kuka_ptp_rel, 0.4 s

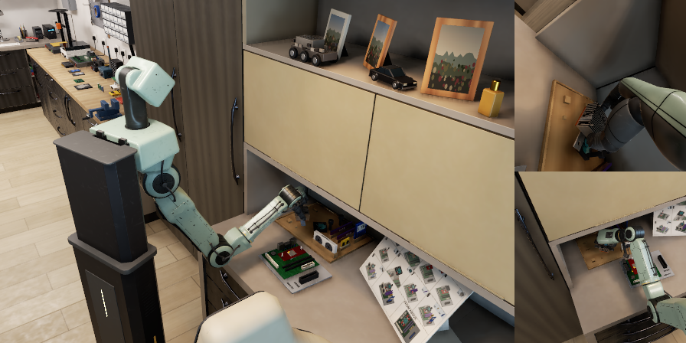R joints 26 22 99 33 -75 -67, 711 -183 113, 44 -23 -87, 76 61 22, 34, tips 20 18 149, 19 89 150, 8 54 76, -13 51 67. Torso joints 552. Base. Camera -702 -895 1148, 73 49 -47, 56 -83 1

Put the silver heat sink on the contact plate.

PTP_REL {A1 1.18, A2 -7.65, A3 13.07, A4 -9.52, A5 0.62, A6 15.10}
GRIP(19.0)
